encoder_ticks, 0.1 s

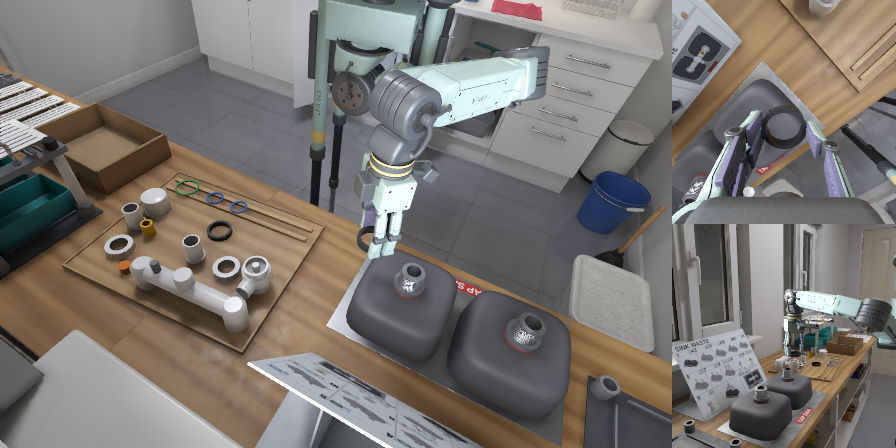R joints -78 111 76 109 65 95 -160, 642 138 189, 0 -1 -100, -81 -58 1, 54. Torso joints 610. Base. Camera 1087 167 659, -68 -15 -72, -29 95 7
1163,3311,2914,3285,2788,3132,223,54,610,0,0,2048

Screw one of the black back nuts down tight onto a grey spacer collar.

1127,3299,2943,3242,2819,3127,210,44,611,0,0,2048
